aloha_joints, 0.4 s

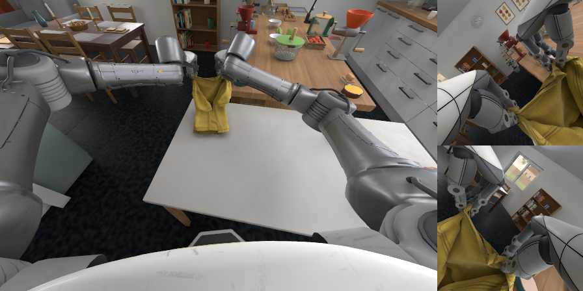R joints 66 34 -54 86 33 -61 42, 838 -79 1044, 32 0 -95, 89 35 30, 1, tips 17 40 136, 25 56 136, 7 57 137, -11 51 132. L joints 86 42 -88 86 40 -46 68, 838 57 1045, 32 0 -95, -89 34 -30, 0, tips 17 -43 135, 27 -57 137, 6 -48 133, -11 -51 132. Torso joints 719. Base. Camera 132 -6 1409, 60 -5 -80, -9 -100 0
[1.503, 0.732, -1.537, 1.509, 0.692, -0.796, 1.188, 0.00, 0.017, -0.043, 0.135, 0.027, -0.057, 0.137, 0.006, -0.048, 0.133, -0.011, -0.051, 0.132, 1.160, 0.602, -0.935, 1.496, 0.580, -1.065, 0.735, 0.01, 0.017, 0.040, 0.136, 0.025, 0.056, 0.136, 0.007, 0.057, 0.137, -0.011, 0.051, 0.132, 0.719, 0.000, 0.000, 0.000]

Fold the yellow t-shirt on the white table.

[1.543, 0.750, -1.528, 1.510, 0.733, -0.801, 1.159, 0.00, 0.020, -0.065, 0.126, 0.022, -0.041, 0.130, 0.006, -0.046, 0.132, -0.011, -0.051, 0.132, 1.207, 0.612, -0.932, 1.490, 0.603, -1.078, 0.740, 0.00, 0.020, 0.066, 0.126, 0.022, 0.041, 0.130, 0.006, 0.048, 0.132, -0.011, 0.051, 0.132, 0.722, 0.000, 0.000, 0.000]
